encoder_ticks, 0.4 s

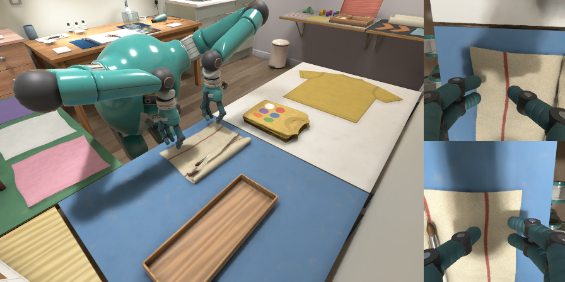R joints 138 70 -91 133 -77 77 90, 389 -118 54, 5 1 -100, -100 0 -5, 32, tips 0 -25 146, 12 24 147, -12 24 146. L joints 151 63 -105 131 -73 67 92, 383 92 55, 4 0 -100, 100 1 4, 31, tips 0 24 145, 12 -24 147, -12 -24 147. Torso joints 309. Base. Camera 942 -475 576, -55 55 -63, 71 70 -1
3613,2840,1011,3561,1167,2922,3074,32,0,-25,146,12,24,147,-12,24,146,3762,2761,852,3537,1223,2815,3090,31,0,24,145,12,-24,147,-12,-24,147,309,0,0,2048

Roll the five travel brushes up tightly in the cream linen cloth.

3605,2834,1015,3570,1186,2919,3085,32,0,-25,146,12,24,147,-12,24,147,3751,2763,858,3545,1244,2811,3088,31,0,25,145,12,-24,147,-12,-24,147,309,0,0,2048
